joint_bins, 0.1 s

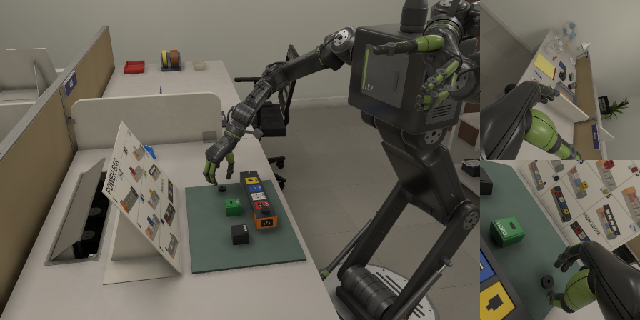R joints 36 56 -58 105 36 -53 42, 487 -256 56, 0 0 -100, 98 18 0, 41, tips 15 19 124, 24 75 125, 7 75 125, -10 40 66, -21 39 59. L joints 15 125 14 140 -119 77 15, 421 368 557, 99 -6 -14, -1 -94 33, 96, tips 15 12 123, 21 -106 124, 4 -106 125, -13 -107 122, -28 -104 102. Torso joints 439. Base. Camera 929 848 734, -37 -81 -46, -90 43 -1

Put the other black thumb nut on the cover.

127 127 128 127 127 129 128 108 128 128 128 128 128 128 128 128 128 128 128 128 128 128 128 128 128 128 128 128 128 128 255 128 128 128 128 128 128 128 128 128 128 128 128 128 128 128 128 128 128 128
